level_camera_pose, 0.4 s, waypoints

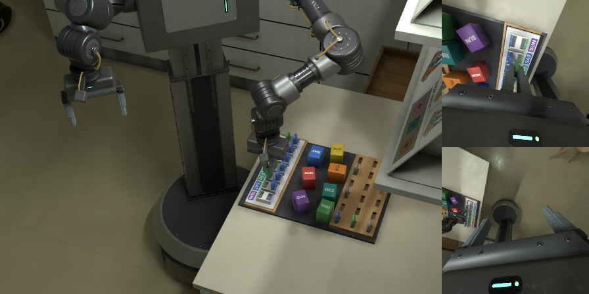R -369 1085 1187, 0 100 0, -98 0 -22, 110. L 37 1489 1356, 0 100 0, -92 0 39, 7. Base. Camera 1606, -5 71 70, 100 7 0
R408771547500600500402500478110 L509872589500600500408500539007 B500500500

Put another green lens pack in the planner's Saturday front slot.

L507880590500600500408500539000
